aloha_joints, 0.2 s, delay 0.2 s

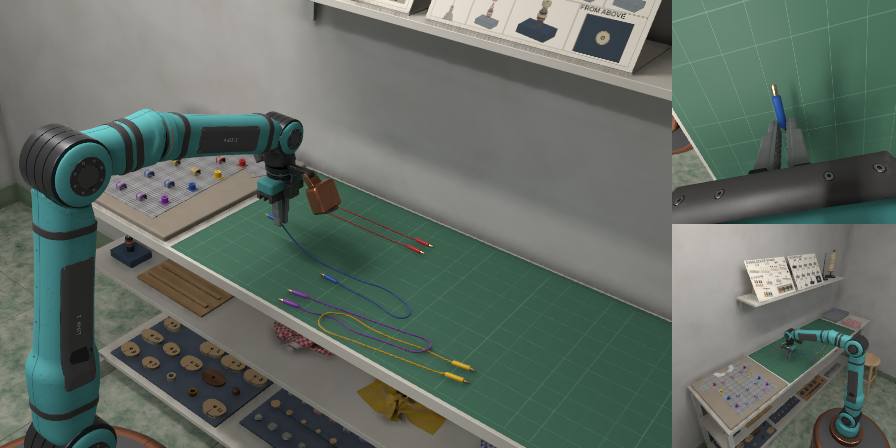R joints -13 4 104 0 72 91, 671 140 75, 0 -1 -100, 98 22 0, 9. Base. Camera -240 -1155 1054, 54 65 -53, 78 -62 4
[-0.228, 0.072, 1.816, -0.008, 1.249, 1.583, 0.08, 0.000, 0.000, 0.000]

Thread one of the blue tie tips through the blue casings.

[-0.428, 0.088, 1.786, 0.000, 1.265, 1.779, 0.00, 0.000, 0.000, 0.000]
